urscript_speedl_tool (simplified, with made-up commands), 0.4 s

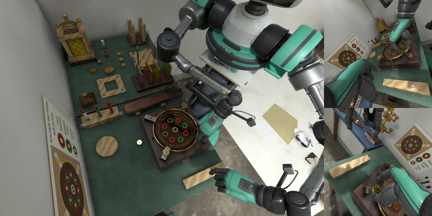R 243 688 261, 0 100 1, -74 1 -67, 20, tips 16 27 124, 25 61 125, 6 64 125, -10 43 56, -22 42 51. L 263 627 74, -16 98 9, 84 18 -51, 48, tips 15 -4 125, 15 -89 125, 6 -44 74, -9 -40 66, -21 -39 59. Base. Camera 805, 7 86 50, 100 -8 0

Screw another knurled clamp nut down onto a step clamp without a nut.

right: speedl(in_tool([0.004, 0.003, -0.001, 0.00, 0.00, 0.00]), a=5)
right: rq_move(241)
right: set_thumb([0.000, 0.000, 0.000])
right: set_index([0.000, 0.000, 0.000])
right: set_middle([0.000, 0.000, 0.000])
right: set_ring([0.000, 0.000, 0.000])
right: set_little([0.000, 0.000, 0.000])
left: speedl(in_tool([0.000, 0.000, 0.000, 0.00, 0.00, 0.00]), a=5)
left: rq_move(130)
left: set_thumb([0.000, 0.000, 0.000])
left: set_index([0.000, 0.000, 0.000])
left: set_middle([0.000, 0.000, 0.000])
left: set_ring([0.000, 0.000, 0.000])
left: set_little([0.000, 0.000, 0.000])
set_base([0.000, 0.000, 0.000])
